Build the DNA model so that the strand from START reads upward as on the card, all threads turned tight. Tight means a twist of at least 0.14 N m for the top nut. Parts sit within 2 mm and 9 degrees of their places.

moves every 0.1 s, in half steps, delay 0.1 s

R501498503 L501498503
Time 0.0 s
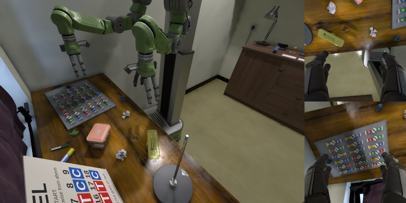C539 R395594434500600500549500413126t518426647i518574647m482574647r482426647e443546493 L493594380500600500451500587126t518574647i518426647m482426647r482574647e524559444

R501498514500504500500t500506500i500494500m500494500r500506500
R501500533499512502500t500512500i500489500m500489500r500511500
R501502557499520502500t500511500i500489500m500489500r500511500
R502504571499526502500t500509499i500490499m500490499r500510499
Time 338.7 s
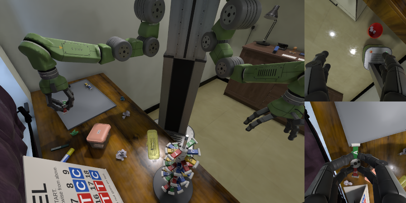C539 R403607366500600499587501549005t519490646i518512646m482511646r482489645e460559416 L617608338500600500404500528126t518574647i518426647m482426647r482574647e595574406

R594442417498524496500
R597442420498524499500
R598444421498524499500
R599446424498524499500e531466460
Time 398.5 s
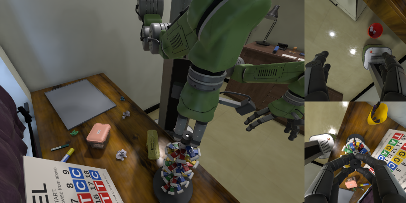C539 R521571301500600500460500408001t519491646i518508646m482508646r482492645e508535372 L617609338500600500404500528126t518574647i518426647m482426647r482574647e594573406

R498498503500518500500
Re499486506
hold
Re499490506
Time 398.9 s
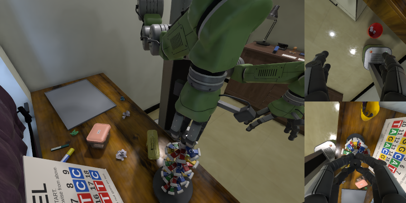C539 R521571301500600500438500422001t519491646i518508646m482508646r482491646e508535372 L617609338500600500404500528126t518574647i518426647m482426647r482574647e594573406

hold
hold
Rt500499500i500501500m500501500
Rt500498500i500503500m500503500r500498500
Rt499494500i500507500m500506500r500494500
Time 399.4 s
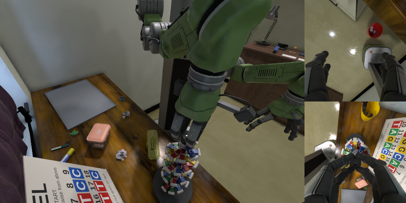C539 R521571301500600500438500421001t519491646i518508646m482508646r482491646e508534372 L617609338500600500404500528126t518574647i518426647m482426647r482574647e594573406

R498500503498496499500t499492501i500509501m500508501r500492501
R498500503498482499500i500508501m500507501r500492501
R498498503500462500500t500497500
R498498503500434500500i500502500r500498500
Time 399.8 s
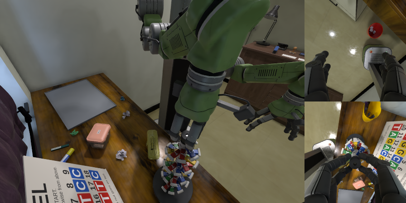C539 R521572301500600500446500416018t518483647i518517647m482516647r482483647e508535373 L617608338500600500404500528126t518574647i518426647m482426647r482574647e594573406

R500498504500410500500
R500498504500394500500
R498498503500388500500
R498498503500386500500
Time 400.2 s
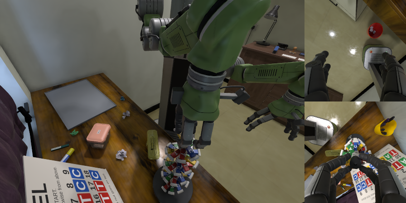C539 R521571301500600500511500401019t518483646i518518647m482517647r482482647e508532374 L617609338500600500404500528126t518574647i518426647m482426647r482574647e594573406

R498498503500384500500e498488499
R498498503500384500500e499496497
R498500503500384500500e500500496
R498498503500384500500e500500496
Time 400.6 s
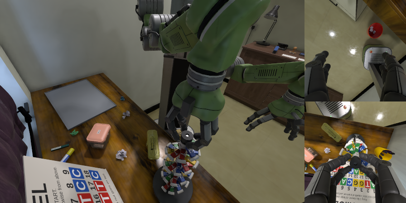C539 R521571301500600500575500434019t518483646i518518647m482517647r482482647e508529375 L617609338500600500404500528126t518574647i518426647m482426647r482574647e594573406

R498498503500384500500e500502496
R498498503500384500500e500500496
R500498504500384500500e500500496
R500498504500384500500e499500497
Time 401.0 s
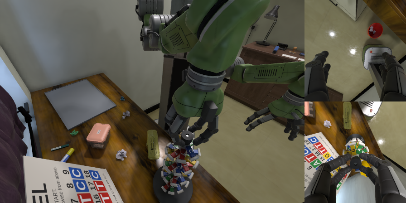C539 R521571301500600500597500524019t518483646i518518647m482517647r482482647e508529374 L617609338500600500404500528126t518574647i518426647m482426647r482574647e594573406

R500498504500382500500
R498498503500384500500e499496497
R499498502500384500500e500502496
R499500502500384500500e500502496
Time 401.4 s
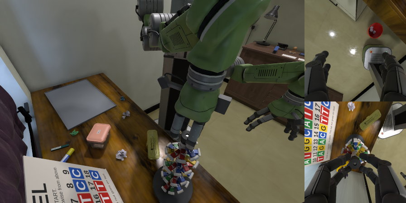C539 R521571301500600500555500584019t518483646i518518647m482517647r482482647e508528374 L617609338500600500404500528126t518574647i518426647m482426647r482574647e594574406

R498498503498384499500e499500497
R498498503498384499500e498502499
R498498503500384500500e499500497
R498498503500384500500e500500496
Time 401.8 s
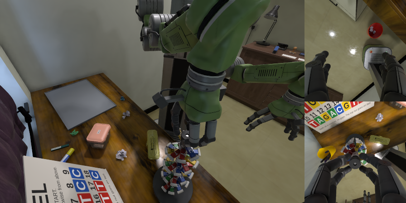C539 R521571301500600500463500593019t518483646i518518647m482517647r482482647e508529374 L617608338500600500404500528126t518574647i518426647m482426647r482574647e594574406

R498498503500382500500e499500497
R498498503498382499500e500500500
R500498504498386499500e501502498
R498498503500396500500
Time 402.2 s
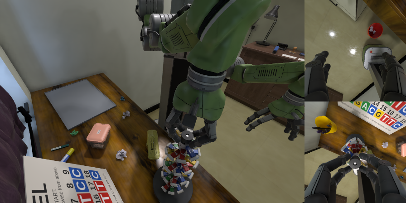C539 R521571301500600500409500542019t518483646i518518647m482517647r482482647e508529374 L617609338500600500404500528126t518574647i518426647m482426647r482574647e594574406

R498498503500410500500
R498498503500436500500
R498500503500462500500
R498498503500482500500
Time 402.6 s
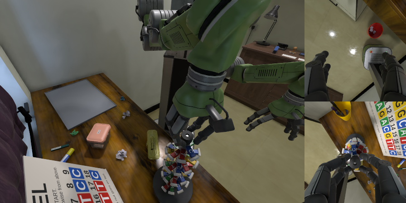C539 R521571301500600500403500476019t518483646i518518647m482517647r482482647e508526375 L617609338500600500404500528126t518574647i518426647m482426647r482574647e594574406

hold
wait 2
Rt500505500i500495500m500495500r500506500
hold
Rt500505500i500495500m500495500r500506500
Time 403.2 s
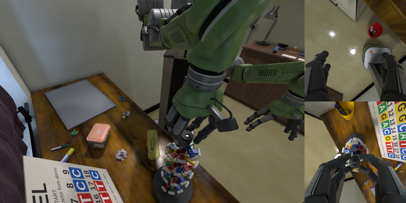C539 R521571301500600500404500471017t518484646i518517647m482517647r482483647e508526375 L617609338500600500404500528126t518574647i518426647m482426647r482574647e594574406

Rt500501499i500499499m500499499r500502499
R498500503500502500500t500506497i500491496m500491496r500510496
R498500503500504500500t500515493i500480490m500479490r500521489
R498498503498518499500t500517492i500477488m500476488r500523487
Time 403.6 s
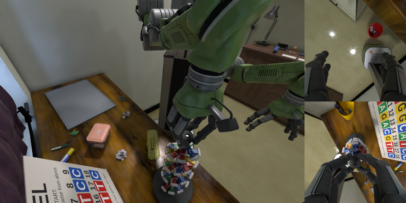C539 R521571301500600500404500471008t518487646i518512645m482511646r482490646e508526375 L618609338500600500404500528126t518574647i518426647m482426647r482574647e594574406

R498496503498538499500t500516492i500478488m500479488r500522487
R498496503500566500500t500512495i500481491m500483491r500519490
R498496503500590500500t499511495i500482491
R500496504500606500500
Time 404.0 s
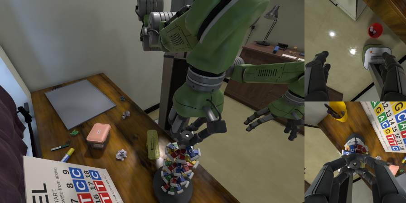C539 R521572301500600500400500499000t519495643i518506643m482504643r482495644e508528375 L617609338500600500404500528126t518574647i518426647m482426647r482574647e594574406

R498496503500612500500t499511495i500481490m500483491r500520489
R499496502500616500500t499510495i500482491r500519490e501510494
R498496503499616502500t499509496i500484493m500485493r500517492
R498496503499616502500t499506497i500488494m500489495r500512494e501498498
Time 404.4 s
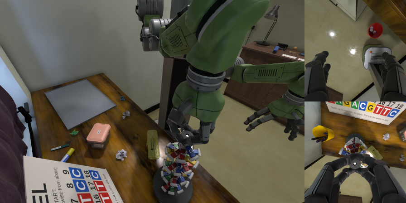C539 R521572301500600500430500572000t520495644i518506644m482504643r482495644e508532374 L617609338500600500404500528126t518574647i518426647m482426647r482574647e594574406

R499498502500616500500t499504498i500492496m500493497r500509496
R496498502500616500500t499502500i500495498m500496499r500505498
R496498502500616500500t499500500i500497499m500498499r500503499
R496498502500616500500t499500500i500498500m500499500r500501499
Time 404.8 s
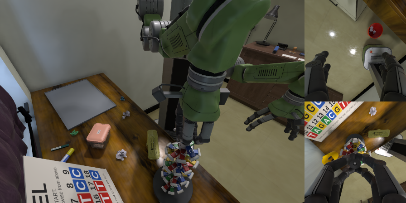C539 R521572301500600500508500600000t520494645i518506645m482505644r482494645e508534373 L618608338500600500404500528126t518574647i518426647m482426647r482574647e594573406

R496498502500616500500t499499500i500499500m500501500r500500499
R498500503500616500500t499499501i500499500r500499500
R497500505500616500500t499499501i500501500m500501501
R497500505500616500500t499499501m500501501r500499501
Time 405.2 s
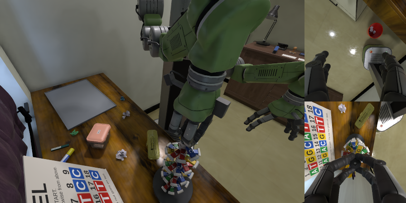C539 R521571301500600500580500559000t519493645i518507646m482506645r482494645e508537372 L618609338500600500404500528126t518574647i518426647m482426647r482574647e594573406

R498500503500618500500t499499500m500502501r500499501
R497500505500616500500
R497500505500616500500r500498500
R498500503501616498500t500499500i500501500
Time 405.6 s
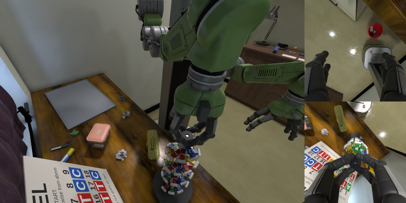C539 R521571301500600500598500478000t519492646i518508646m482507646r482494646e508537372 L617609338500600500404500528126t518574647i518426647m482426647r482574647e594573406

R498500503501616498500
R498500503500618500500i500501501
R498500503500618500500t500501500i500498500m500498500r500501500
R498500503500616500500t500503499i500495499m500495498r500504499
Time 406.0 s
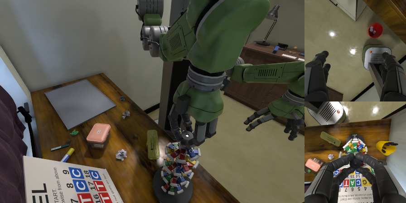C539 R521572301500600500547500412001t519491646i518508645m482508646r482492645e508537372 L617608338500600500404500528126t518574647i518426647m482426647r482574647e594573406

R498500503500614500500
R498500503500604500500i500498499m500497499r500503499
R497500505500590500500t499501500i500499500m500499500r500501500
R497498505500564500500i500501500
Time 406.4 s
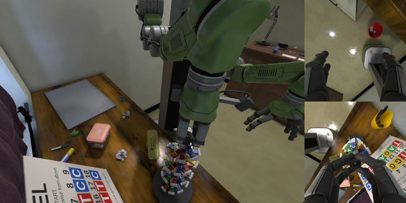C539 R521572301500600500468500405000t519492646i518507646m482507646r482493646e508537371 L617609338500600500404500528126t518574647i518426647m482426647r482574647e594573406

R498500503500540500500m500500499r500501500
R498500503498518499500t499500500m500500499r500499500
Rm500501500
Ri500501500
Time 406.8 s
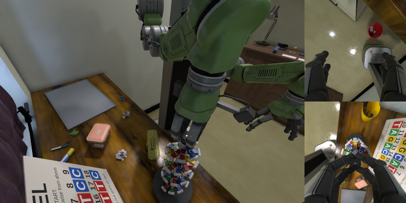C539 R521572301500600500438500421000t518492646i518507646m482508645r482493646e508537372 L618609338500600500404500528126t518574647i518426647m482426647r482574647e594573406

hold
Rt500499500i500501501
Rt500498500i500503501m500502501r500497501
Rt500494500i500507501m500506501r500493501
Rt500492501i500510501m500509501r500491501
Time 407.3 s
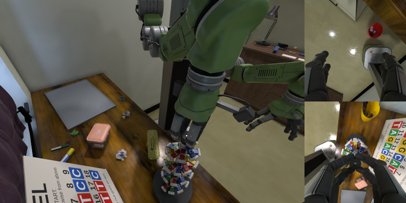C539 R521572301500600500439500421001t518491646i518508646m482509646r482492646e508537372 L617609338500600500404500528126t518574647i518426647m482426647r482574647e594573406

R498498503500498500500i500509501r500492501
R498498503500482500500
R500498504500462500500t500499500i500502500r500498500
R500498504499436502500
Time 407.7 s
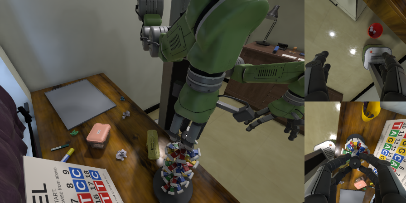C539 R521572301500600500443500418018t518483647i518517647m482517647r482483647e508537372 L617609338500600500404500528126t518574647i518426647m482426647r482574647e594573406

R500496504500412500500
R498498503500396500500
R498498503500388500500
R498498503500384500500
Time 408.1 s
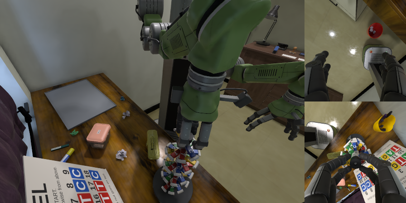C539 R521572301500600500489500401019t518483647i518518647m482517647r482483647e508534373 L617609338500600500404500528126t518574647i518426647m482426647r482574647e594573406

R498498503500384500500
R498498503501386498500
R498498503501386498500
R498498503500386500500e500496500
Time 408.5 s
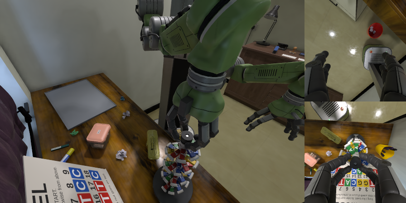C539 R521572301500600500574500433019t518483647i518518647m482518647r482483647e508530374 L617609338500600500404500528126t518574647i518426647m482426647r482574647e594573406

R498498503498384499500e501506498
R500500504500384500500e499504497
R498498503500386500500e501496498
R498498503500386500500e501496498
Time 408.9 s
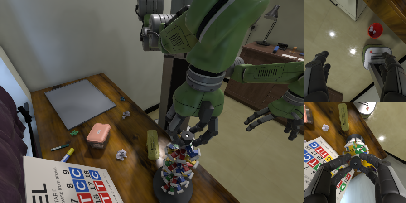C539 R521572301500600500600500501019t518483647i518518647m482518647r482483647e508529374 L617609338500600500404500528126t518574647i518426647m482426647r482574647e594574406

R498498503500384500500e499500497
R498498503500384500500e499502497
R501498503500384500500e499502497
R499498502498386499500e499500497
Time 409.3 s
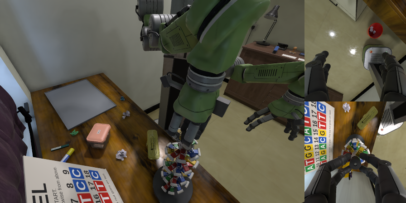C539 R521572301500600500557500582019t518483647i518518647m482518647r482483647e508529374 L617609338500600500404500528126t518574647i518426647m482426647r482574647e594574406

R498498503498388499500e499502497
R498498503500396500500e499500497
R500500504500410500500e500502496
R500498504500436500500
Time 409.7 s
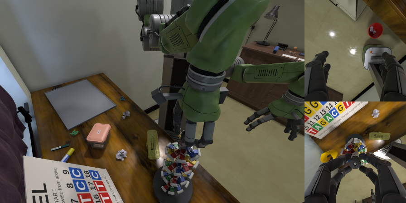C539 R521572301500600500480500598019t518483647i518518647m482518647r482483647e508529374 L617609338500600500404500528126t518574647i518426647m482426647r482574647e594574406

R498498503500462500500
R498498503500482500500
hold
hold
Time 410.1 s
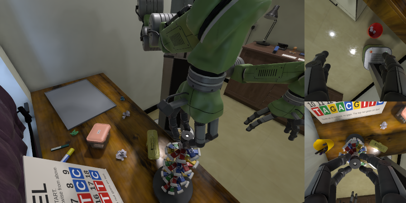C539 R521572301500600501449499586019t518483647i518518647m482518647r482483647e508528374 L617609338500600500404500528126t518574647i518426647m482426647r482574647e594574406

Rt500503500i500497500m500497500r500503500
R498498503498502499500t500506500i500495500m500495500r500505500
Ri500495500m500495500r500505500
Rt500504500i500495500m500495500r500505500
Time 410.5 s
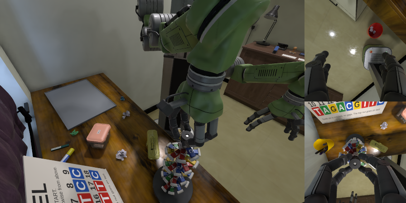C539 R521572301500600500449500586012t518487647i518515647m482514647r482486647e508529375 L617609338500600500404500528126t518574647i518426647m482426647r482574647e594574406

Rt500504498i500495498m500495498r500505498
R498498503500504500500t500510495i500487494m500486494r500514494
R498498503500518500500t500510495i500488494m500487494
R498498503500536500500t500511495i500487494m500485493r500515493
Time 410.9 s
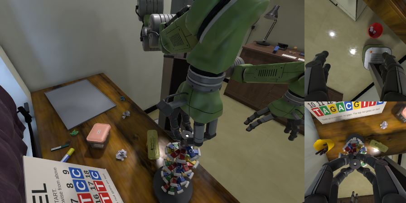C539 R521572301500600500451500587002t519491646i518509645m482510646r482490646e508529375 L618609338500600500404500528126t518574647i518426647m482426647r482574647e594574406

R498496503500560500500t500511495i500484492m500482491r500517491
R498496503500584500500t500511495i500483491m500481490r500519490
R498496503500600500500t499511494i500483491r500518490
R498496503500606500500t499511494m500483490e500504496
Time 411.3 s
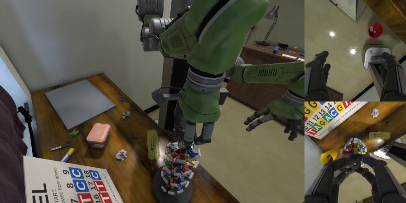C539 R521572301500600500490500599000t519494644i518506644m482506644r482493644e508532374 L618609338500600500404500528126t518574647i518426647m482426647r482574647e595574406

R498496503500608500500t499511495m500483492r500518491e501496498
R498494503499608502500t499508497i500486493m500485493r500516492e501496498
R498494503499610502500t499507497i500487494m500486494r500515493e499498497
R498496503500610500500t499505498i500489495m500488495r500513494e499498497
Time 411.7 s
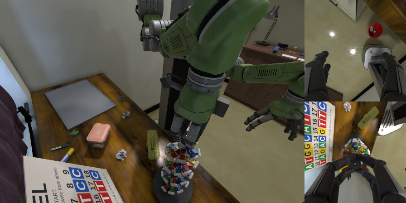C539 R521572301500600500571500571000t519497644i518505644m482506644r482493644e508533374 L618609338500600500404500528126t518574647i518426647m482426647r482574647e594574406

R498496503500610500500t499502499i500493497m500492497r500509496e499494497
R498496503500610500500t499500500i500496498m500495498r500506498e499494497
R498496503500610500500t499499500i500498499m500497499r500504499e499498497
R495496504500608500500t499498501i500499500m500498500r500503499e499502497
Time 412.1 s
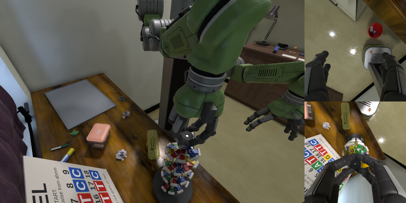C539 R521572301500600500600500498000t519496644i518506644m482506645r482493645e508532373 L617609338500600500404500528126t518574647i518426647m482426647r482574647e594573406

R497498505500598500500t499498501i500501500m500499500r500501499e499498497
R497498505500584500500t499497501i500501501m500499500r500501500e498496499
R497498505500560500500m500500501r500499500
R497498505500536500500i500501501
